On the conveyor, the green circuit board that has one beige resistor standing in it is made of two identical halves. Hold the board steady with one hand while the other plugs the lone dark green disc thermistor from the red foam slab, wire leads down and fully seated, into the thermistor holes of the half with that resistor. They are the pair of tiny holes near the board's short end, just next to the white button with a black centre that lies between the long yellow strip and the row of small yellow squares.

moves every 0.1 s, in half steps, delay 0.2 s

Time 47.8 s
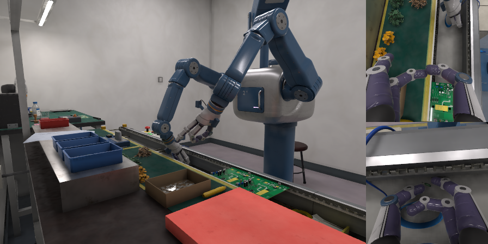C508 R500595532544585530558499418000t500488637i512516647m488478598e511474541 L511548459458582539578510562029t500506626i512426647m488494629e586442473

hold
R503498501
R502498499
hold
hold
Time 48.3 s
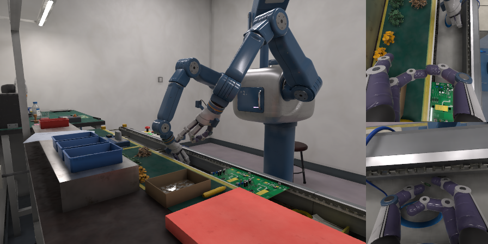C508 R500595531543585530558499418000t500488637i512517647m488478598e511474541 L511548459458582539578510562029t500506626i512426647m488494629e586442473

hold
Ri500492497
hold
Ri500492497
Ri500492497
Ri500492497
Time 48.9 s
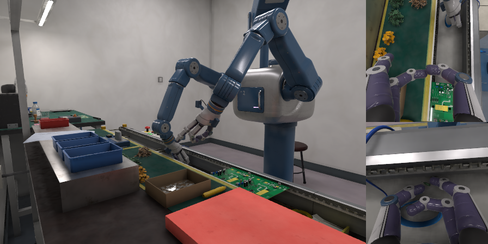C508 R500595531543585530558499418000t500488637i512510644m488478598e511474541 L511548459458582539578510562029t500506626i512426647m488494629e586442473

Ri500493497
Ri500493496
Rt500501500i500493496
Rt500502499i500493496
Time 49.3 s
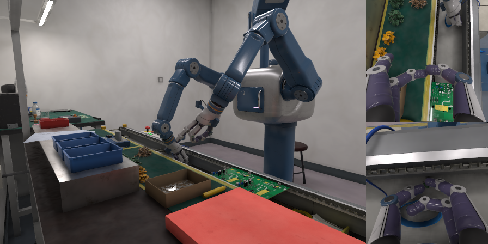C508 R500595531543585530558499418000t500487638i512503642m488478598e511474541 L511548459458582539578510562029t500506626i512426647m488494629e586442473

Rt500503498i500493496
Ri500493496
hold
R503496501t500504498i500493496
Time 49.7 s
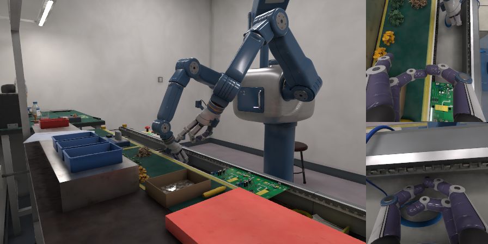C508 R500595531543585530558499418000t500487637i512501640m488478598e511474541 L511548459458582539578510562029t500506626i512426647m488494629e586442473

R502488499
R501478497
R497466492
R492458488
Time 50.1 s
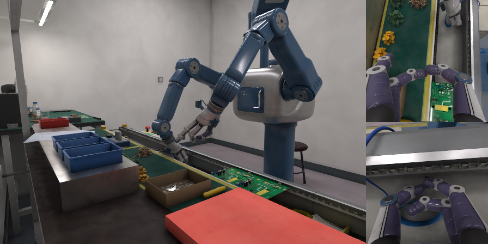C508 R499593531543585530558499418000t500488637i512501640m488478598e512473541 L511548459458582539578510562029t500506626i512426647m488494629e586442473

R491458487
R490458485
R491458487
R492460488
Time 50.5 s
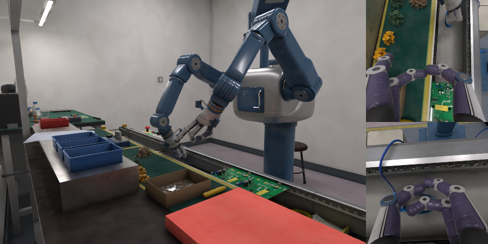C508 R497585528543585530558500418000t500488637i512501640m488478598e514468542 L511548459458582539578510562029t500506626i512426647m488494629e586442473

R495468492
R497478495
R501488497
hold
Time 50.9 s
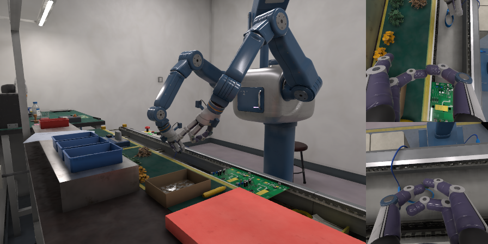C508 R495578525543585530558499418000t500488637i512501640m488478598e515465542 L511548459458582539578510562029t500506626i512426647m488494629e586442473

hold
hold
R502482496501498504500
R498466487501496509500
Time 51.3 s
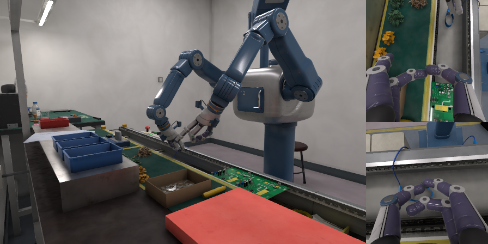C508 R495577525543585530558499418000t500488637i512501640m488478598e515465542 L511548459458582539578510562029t500506626i512426647m488494629e586442473

R494456468503492515500
R487458451504490521500
R484470439504490524500 L504498502
R482486433503490522500
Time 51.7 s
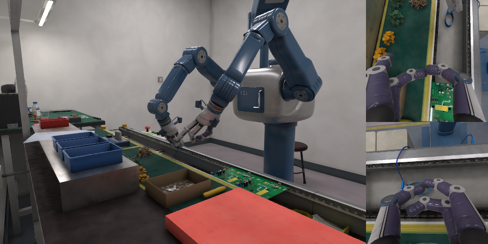C508 R492569518532588534561508421000t500488637i512501640m488478598e523460538 L511548459458582539578510562029t500506626i512426647m488494629e586442473

R480494429503490522500
R480496429504490521500
R482496433504490521500
R483498434503492522500
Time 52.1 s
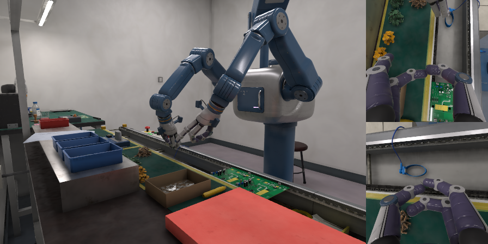C508 R486567503515591539565521426000t500488637i512501640m488478598e528466530 L511548459458582539578510562029t500506626i512426647m488494629e586442473

R487510447501494516500
R489522457499494510500
R492526474499496506500
R498522487
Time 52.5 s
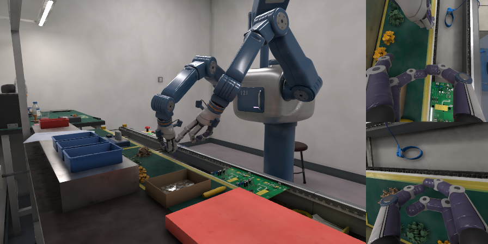C508 R482570491502591541565530430000t500488637i512501640m488478598e529477525 L511548459458582539578510562029t500506626i512426647m488494629e586442473

R503512498
hold
hold
hold
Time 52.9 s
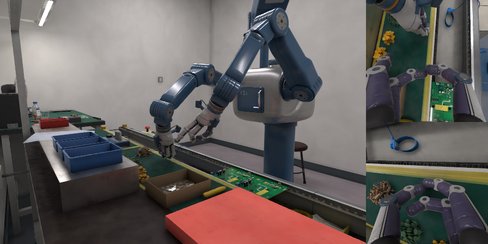C508 R480573488501591541565531431000t500488637i512501640m488478598e527482524 L511548459458582539578510562029t500506626i512426647m488494629e586442473

hold
hold
hold
R508496504
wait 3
R509500506
R509502506
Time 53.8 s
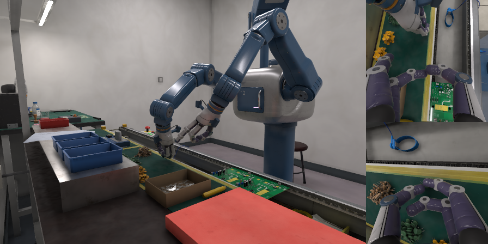C508 R480573488501591541565531430000t500488637i512501640m488478598e527482524 L511548459458582539578510562029t500506626i512426647m488494629e586442473

R508504504
R506502506
R507500507
hold
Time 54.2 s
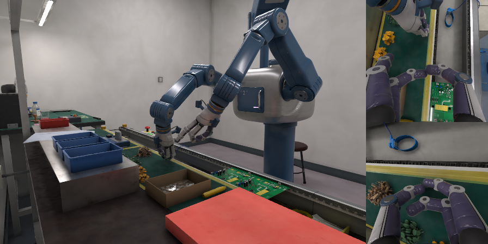C508 R480574488501591541565531430000t500488637i512501640m488478598e527483524 L511548459458582539578510562029t500506626i512426647m488494629e586442473

R509498506
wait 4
R509498506
hold
hold
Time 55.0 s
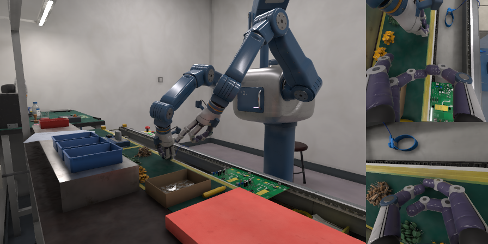C508 R480575488501591541565531430000t500488637i512501640m488478598e527483524 L511548459458582539578510562029t500506626i512426647m488494629e586442473

hold
R508498504
hold
hold
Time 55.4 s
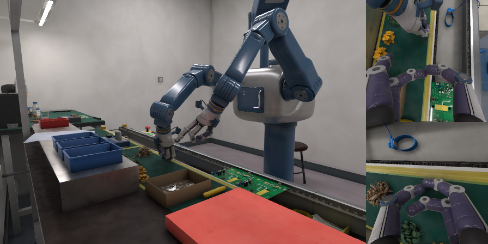C508 R480575488501591541565531430000t500488637i512500640m488478598e527484524 L511548459458582539578510562029t500506626i512426647m488494629e586442473

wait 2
Rt500494501i500493496
hold
Rt500495500
Rt500496500i500493496
